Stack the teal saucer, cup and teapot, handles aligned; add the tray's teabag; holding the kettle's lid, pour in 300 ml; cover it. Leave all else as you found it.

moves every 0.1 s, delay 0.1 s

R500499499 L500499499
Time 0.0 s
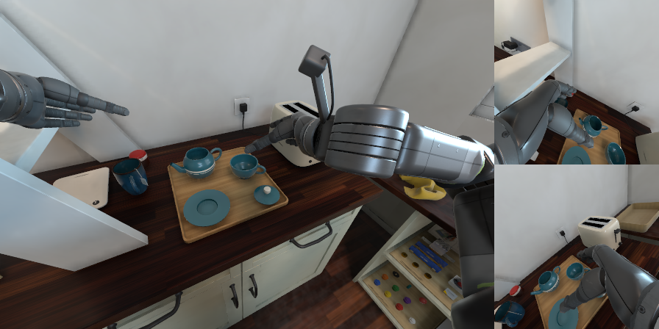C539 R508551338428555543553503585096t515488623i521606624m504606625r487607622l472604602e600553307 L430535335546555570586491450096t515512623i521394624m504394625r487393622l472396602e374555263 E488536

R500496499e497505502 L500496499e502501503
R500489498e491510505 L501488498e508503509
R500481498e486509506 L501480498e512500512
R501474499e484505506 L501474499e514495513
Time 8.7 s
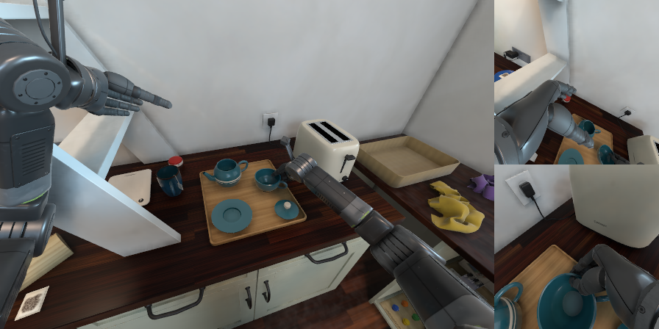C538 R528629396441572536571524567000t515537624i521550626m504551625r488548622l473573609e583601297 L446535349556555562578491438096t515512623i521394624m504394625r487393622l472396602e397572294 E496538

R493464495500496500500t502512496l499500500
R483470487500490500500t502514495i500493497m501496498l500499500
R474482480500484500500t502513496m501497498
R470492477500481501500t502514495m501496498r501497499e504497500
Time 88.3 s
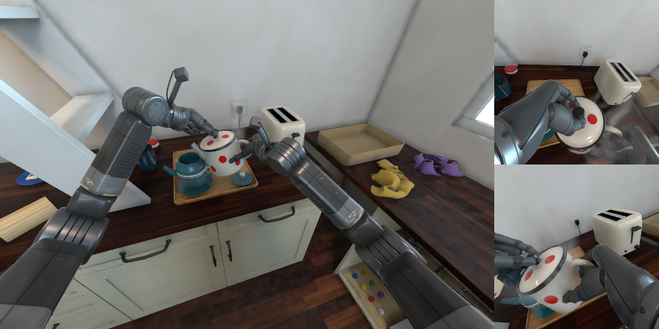C538 R491588378425559531533494594021t514502626i521542562m506533589r488565621l466578612e574600296 L471572383571568518534489407012t515473624i516437625m506457570r490460562l479460556e410587300 E500538

Li501511497m500500497r500500497l500500498
hold
Lm500500497r500499497l500499498
hold
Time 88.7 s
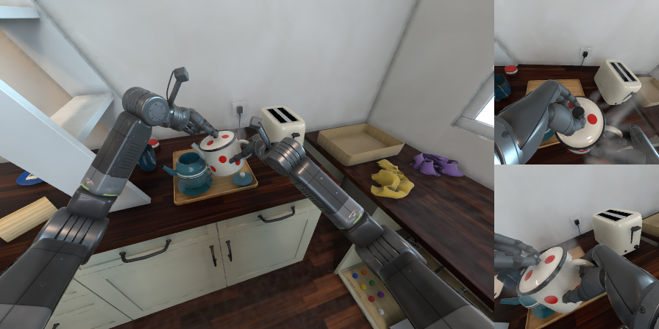C538 R491588378425559531533494594021t514502626i521542562m506533589r488565621l466578612e574600296 L471572383571568518534489407012t515473624i515437625m506457566r490460559l479460553e410587300 E500538

hold
Lm500499498r499499499l500499499
hold
hold
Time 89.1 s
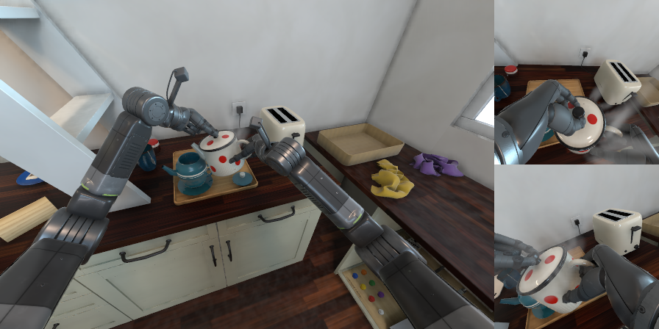C538 R491588378425559531533494594021t514502626i521542562m506533589r488565621l466578612e574600296 L471572383571568518534489407012t515473624i515437625m506456564r490458557l478459552e410587300 E500538

R501490498500500497500 L497498499499500495500m500499499r500499499
R500484498499500492500 L494497500498500490500
R498481499498500490500 L491496501498500488500
R497482499498500491500 L491497501497500489500
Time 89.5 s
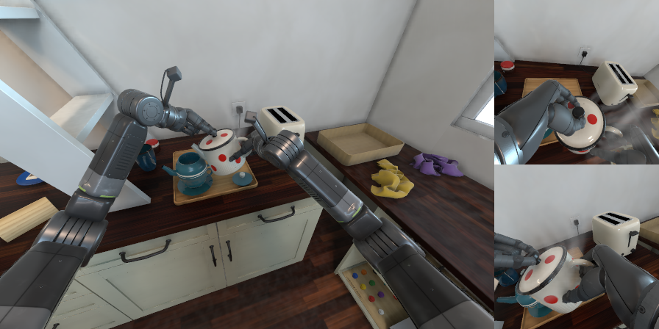C538 R490586378430566529533493594021t515502626i521542562m506533589r488565621l466578612e573597299 L470571383577562517533484407013t515473624i515437625m506455563r490458556l478458551e410588299 E500538

R498485499498500493500 L493498500498500491500
R500488499499500496500 L496498499499500494500
R501490499500500497500 L498498499499500495500
R501490498500500498500 L498497499499500496500
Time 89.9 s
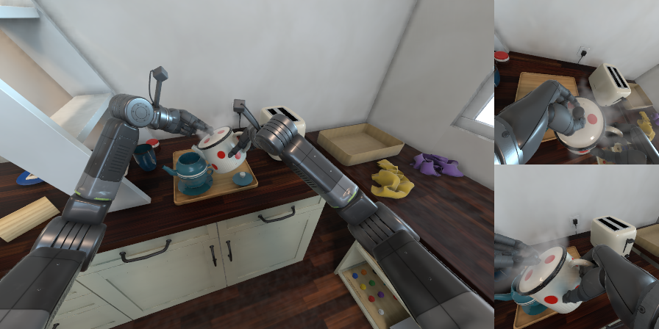C538 R490582378439574527532492594021t514502626i521542562m506533589r489565621l466578612e570589303 L467570384584553515530478407013t515473624i515437625m506455563r490458556l478458551e409590297 E500538

R500490498499500498500 L498498499499500496500
R499490499499500497500 L497498499499500496500
R499490499500500497500 L496498499498500495500
R499489499500500498500 L497498499499500495500
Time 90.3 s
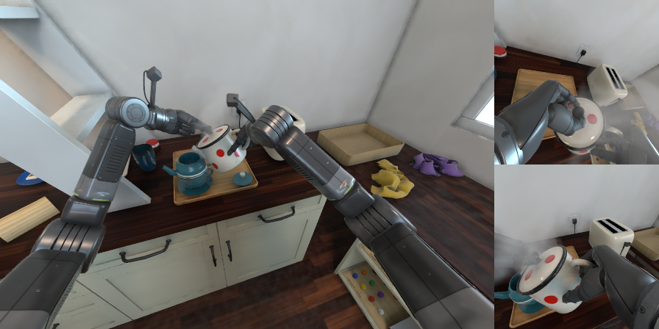C538 R489580378444579525531492595021t514502626i521542562m506533589r489565621l466578612e567585306 L466570384587547514529474408013t515473624i515437625m506455563r490458556l478458551e409591297 E500538

R499490499500500498500 L497498499499500495500
R499490499500500497500 L498498499499500496500
R500491498500500498500 L498498499499500497500
R500492499500500499500 L499499499499500497500
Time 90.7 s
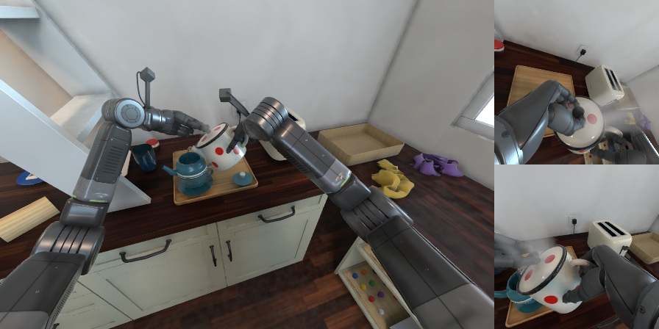C538 R488578378449583524531491595021t514502626i521542562m506533589r489565621l466578612e565581307 L464569384590542513527471408013t515473624i515437625m506455563r490458556l478458551e409592296 E500538

hold
R501494498 L501498498
L501498498
R502494498500500501500 L501498498500500499500
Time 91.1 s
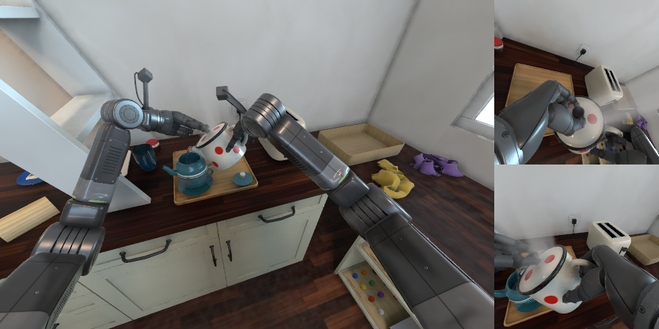C538 R488577378451584524530491595021t514502626i521542562m506533589r489565621l466578612e564580308 L463569385591540513527469409013t515473624i515437625m506455563r490458556l478458551e409593296 E500538

R501494498
L500499498
hold
R501494499501500501500 L501499499500500499500
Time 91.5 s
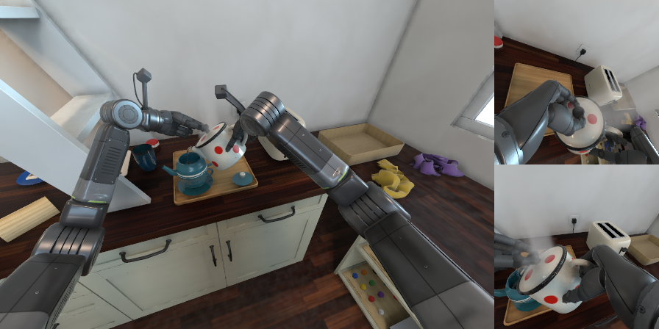C538 R488577378451584523530491595021t514502626i521542562m506533589r489565621l466578612e563579308 L463569385591539513526469409013t515473624i515437625m506455563r490458556l478458551e409593296 E500538

L501499499
hold
R501495498501500501500 L501499498
R501494498 L500498498500500499500
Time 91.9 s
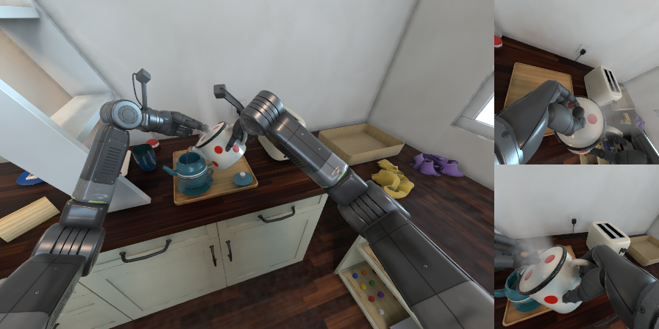C538 R487577379452585523530491595021t514502626i521542562m506533589r489565621l466578612e563578309 L463569385592538513526469409013t515473624i515437625m506455563r490458556l478458551e409593295 E500538

hold
hold
R502495498500500501500
hold
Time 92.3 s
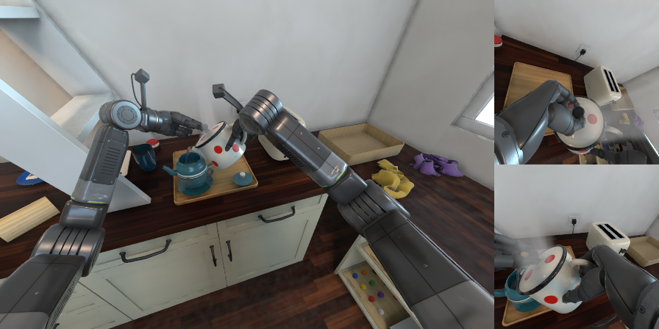C538 R487576379453585523530490595021t514502626i521542562m506533589r489565621l466578612e562578309 L463569385592537513526468409013t515473624i515437625m506455563r490458556l478458551e409593295 E500538

L501499498500501499500
R501495498
hold
hold
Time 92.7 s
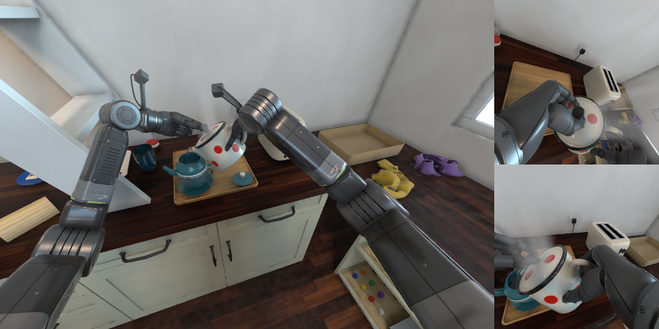C538 R487576378454586523530491595021t515502626i521542562m506533589r489565621l466578612e562577309 L462569385592536512525468409013t516473624i515437625m506455563r490458556l478458551e408593295 E500538

R502494498501501501500 L501498499
L501498499499500499500
R501494499
L500499498
